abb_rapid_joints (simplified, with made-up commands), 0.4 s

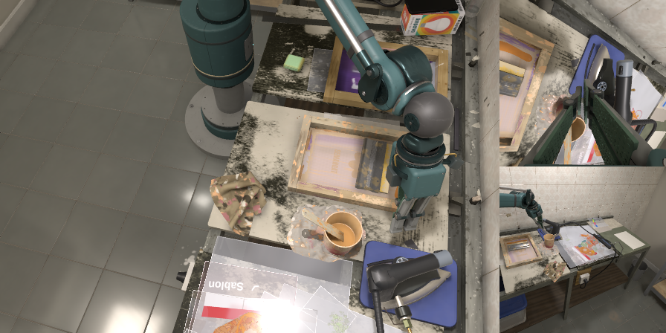R joints 48 42 107 -7 72 110, 752 -847 961, 13 -31 -94, 37 -87 33, 4. Torso joints 17. Camera 539 -1234 1841, -17 45 -88, 97 25 -6
MoveAbsJ [47.8,41.6,107.1,-6.7,71.6,110.1], v10, fine, tool0;
g_MoveTo 3.7;
Set_torso [16.8];

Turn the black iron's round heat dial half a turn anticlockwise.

MoveAbsJ [47.0,46.5,107.2,-7.6,71.3,111.9], v150, fine, tool0;
g_MoveTo 6.9;
